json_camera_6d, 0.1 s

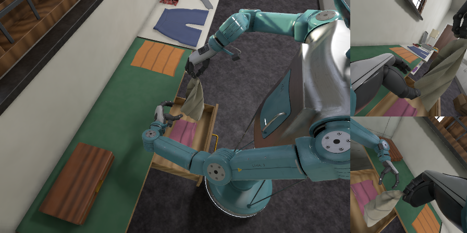R 87 -172 849, -4 53 85, -99 11 -11, 0, tips 15 41 123, 22 55 125, 5 57 125. L 2 -30 948, 74 -19 65, 55 72 -42, 60, tips 15 -9 124, 21 -84 125, 4 -85 125. Base. Camera 1696, 4 -53 -85
{"right": {"position": [0.087, -0.172, 0.849], "rotation": [0.151, 0.841, -0.520, -0.988, 0.106, -0.114], "gripper": 0.000, "thumb": [0.015, 0.041, 0.123], "index": [0.022, 0.055, 0.125], "middle": [0.005, 0.057, 0.125]}, "left": {"position": [0.002, -0.030, 0.948], "rotation": [0.389, -0.670, -0.632, 0.553, 0.719, -0.421], "gripper": 0.060, "thumb": [0.015, -0.009, 0.124], "index": [0.021, -0.084, 0.125], "middle": [0.004, -0.085, 0.125]}, "base": [0.000, 0.000, 0.000]}

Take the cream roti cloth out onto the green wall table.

{"right": {"position": [0.087, -0.172, 0.849], "rotation": [0.150, 0.841, -0.520, -0.988, 0.106, -0.114], "gripper": 0.000, "thumb": [0.017, 0.054, 0.118], "index": [0.021, 0.045, 0.121], "middle": [0.005, 0.052, 0.122]}, "left": {"position": [0.006, -0.032, 0.951], "rotation": [0.389, -0.670, -0.632, 0.553, 0.719, -0.422], "gripper": 0.049, "thumb": [0.015, -0.015, 0.124], "index": [0.021, -0.078, 0.125], "middle": [0.004, -0.081, 0.125]}, "base": [0.000, 0.000, 0.000]}
